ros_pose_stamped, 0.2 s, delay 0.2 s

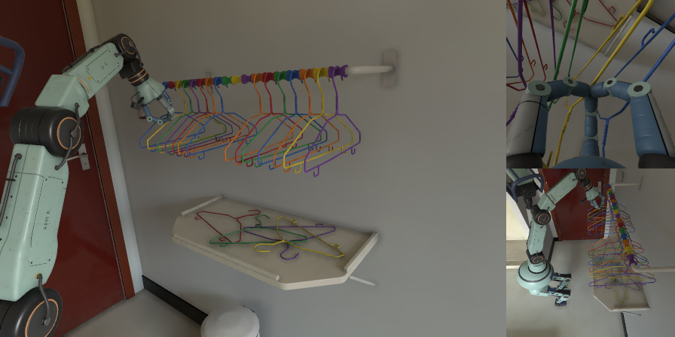R 513 146 388, 51 -7 -86, 15 99 0, 1, tips 0 -9 133, 6 5 134, -7 5 134. Base. Camera -129 -708 490, 75 60 -27, 61 -79 -7
pose: {position: {x: 0.5129, y: 0.1464, z: 0.3880}, orientation: {x: 0.073, y: 0.961, z: -0.018, w: 0.266}}
gripper: {position: 0.0014}
thumb: {thumb_x: 0.0000, thumb_y: -0.0094, thumb_z: 0.1331}
index: {index_x: 0.0061, index_y: 0.0049, index_z: 0.1338}
middle: {middle_x: -0.0074, middle_y: 0.0051, middle_z: 0.1336}
base: {forward: 0.0000, left: 0.0000, turn_left: 0.000}

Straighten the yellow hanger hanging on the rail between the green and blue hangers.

pose: {position: {x: 0.5128, y: 0.1463, z: 0.3963}, orientation: {x: 0.073, y: 0.961, z: -0.018, w: 0.266}}
gripper: {position: 0.0000}
thumb: {thumb_x: 0.0000, thumb_y: -0.0022, thumb_z: 0.1291}
index: {index_x: -0.0019, index_y: -0.0010, index_z: 0.1263}
middle: {middle_x: 0.0007, middle_y: -0.0001, middle_z: 0.1261}
base: {forward: 0.0000, left: -0.0003, turn_left: 0.000}
